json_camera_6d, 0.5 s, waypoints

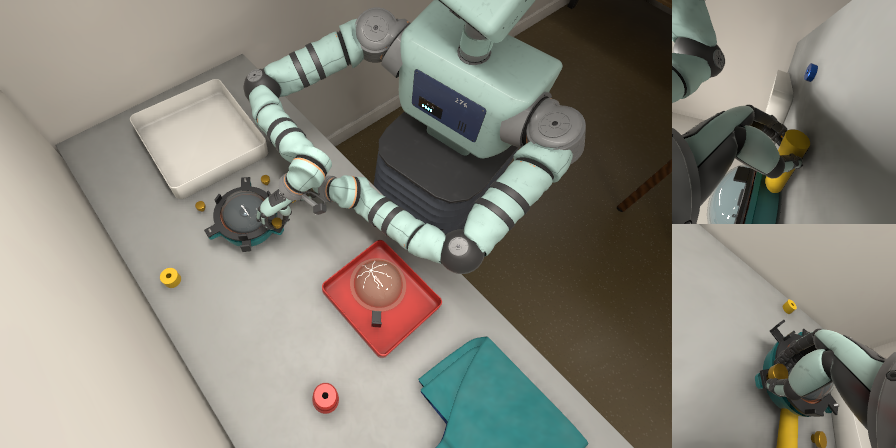R -144 -3 1020, -1 48 88, -96 24 -14, 19, tips 13 22 104, 19 53 106, 3 54 105. L -102 -87 1137, -54 41 73, 56 83 -5, 25, tips 13 -20 104, 18 -58 105, 3 -58 105. Base. Camera 979, 1 -48 -88
{"right": {"position": [-0.144, -0.003, 1.020], "rotation": [0.274, 0.844, -0.461, -0.962, 0.238, -0.136], "gripper": 0.019, "thumb": [0.013, 0.022, 0.104], "index": [0.019, 0.053, 0.106], "middle": [0.003, 0.054, 0.105]}, "left": {"position": [-0.102, -0.087, 1.137], "rotation": [0.624, -0.384, 0.681, 0.562, 0.826, -0.049], "gripper": 0.025, "thumb": [0.013, -0.020, 0.104], "index": [0.018, -0.058, 0.105], "middle": [0.003, -0.058, 0.105]}, "base": [0.000, 0.000, 0.000]}

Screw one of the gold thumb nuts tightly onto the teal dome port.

{"right": {"position": [-0.142, -0.004, 1.021], "rotation": [0.935, 0.312, -0.168, -0.354, 0.819, -0.451], "gripper": 0.031, "thumb": [0.013, 0.015, 0.104], "index": [0.019, 0.062, 0.106], "middle": [0.003, 0.062, 0.105]}, "left": {"position": [-0.102, -0.086, 1.138], "rotation": [0.622, -0.386, 0.681, 0.566, 0.823, -0.050], "gripper": 0.010, "thumb": [0.022, -0.071, 0.066], "index": [0.017, -0.019, 0.081], "middle": [0.004, -0.035, 0.095]}, "base": [0.000, 0.000, 0.000]}
